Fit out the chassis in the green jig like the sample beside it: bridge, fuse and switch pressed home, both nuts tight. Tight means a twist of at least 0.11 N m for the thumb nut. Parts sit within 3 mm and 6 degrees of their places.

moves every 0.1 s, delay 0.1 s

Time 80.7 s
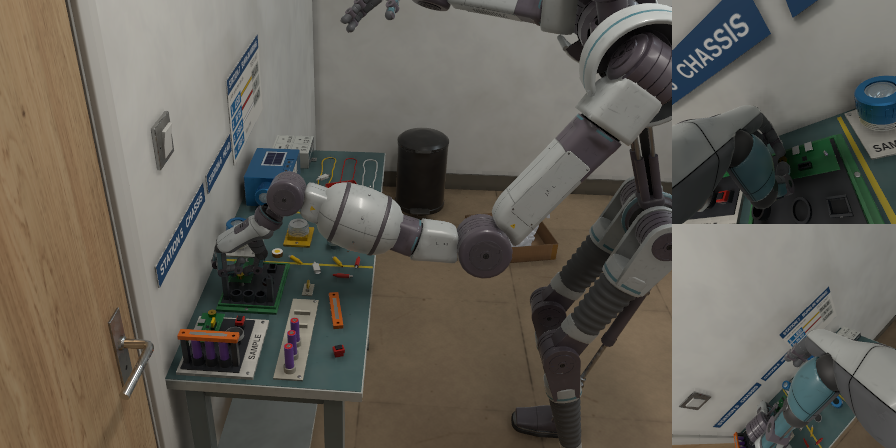C532 R520610648448552432437530571119t521486652i530630654m506630655e570621767 L444742584500600499599500513002t524458634i527426636m508446593e580714574

L499502500501550500500t500497499i501505498
L499501500501552499500m500500496
L499502500501552499500t500496499m500500496
L499502501502552499500t500496499i500506498
L499502501502551499500t501495498m500500497
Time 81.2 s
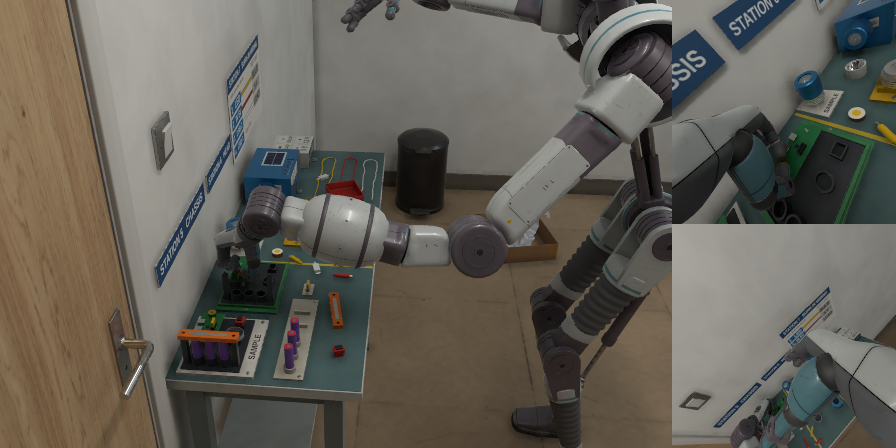C532 R520610648448552432437530571119t521486652i530630654m506630655e570621768 L444743585500600497575498434002t524459633i527428635m509446587e571702559

L499502501501547499500
L500502501501539499500t500494498i501507497m500499497
L500502500501533499500t500493498m500499497
L500502500501522499500
L500502500500511500500t501492497i502508496m500500497
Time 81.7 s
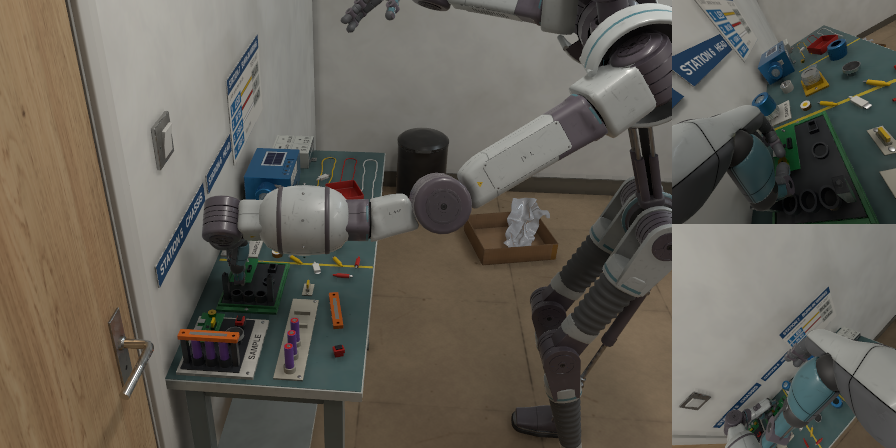C532 R520610648448552432437530572119t521486652i530630654m506630655e570621767 L443743586499600499511499401003t525459633i527428635m509445583e551677564

hold
hold
hold
L500502499500499499500t500495498i500506497
L500502499500497500500t500499500i500501500
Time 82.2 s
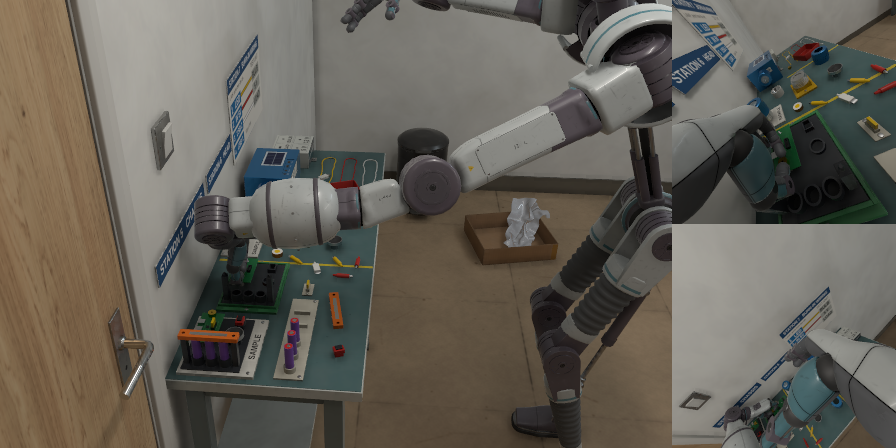C532 R519610648448552432437530571119t521486652i530630654m506630655e570621768 L443743586499600499501499400003t524459633i528428635m509445580e548671566

L499501498500488500500t500501500i500499500
L500500498500478500500
L500499498500469500500t500502500i500499500
L500499500501460501500i500499500e542559496
L500499499501453501500t500504500i500496500e545562514
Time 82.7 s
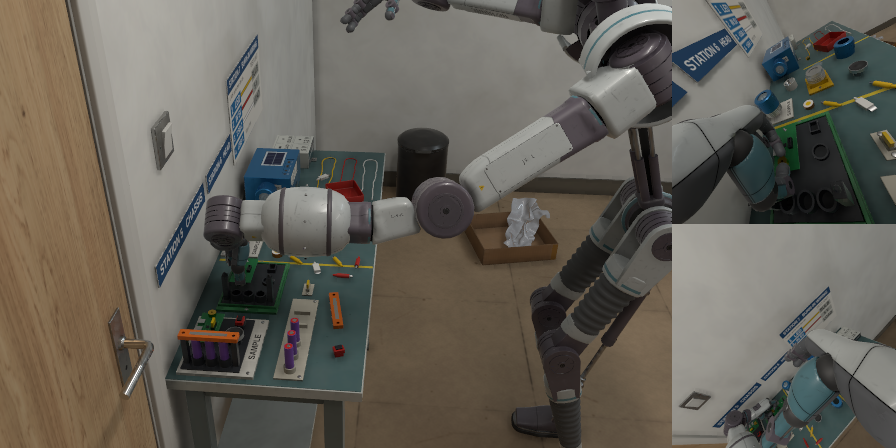C532 R519610648448552432437530571119t521486652i530630654m506630655e570621768 L443743585500600498527498404005t524460633i527426636m509445580e556684561

L501500498501448501500t500506500i499491499m500501505
L501499498500446501500t500499501i499499500m499501513e541547520
L501499499499445502500t500496500i500505500
L501501500499444502500t500496500i500505500
L502501499499447501500t500496500i500505500m500499502
